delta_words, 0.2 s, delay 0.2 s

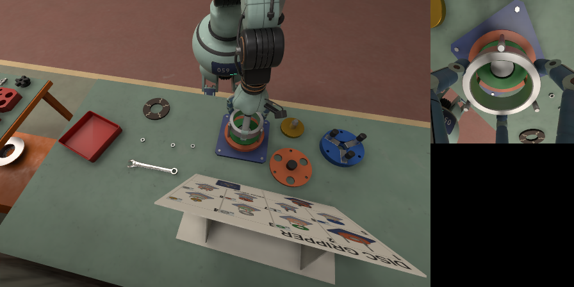R 85 512 353, 1 100 1, -95 1 -31, 96, tips 0 -56 147, 48 28 147, -49 28 146. Base. Camera 614, -2 88 48, 100 2 0

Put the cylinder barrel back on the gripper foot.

R down 32 tipaway 0 close 15t500517499i477488497m524486497 B500500500
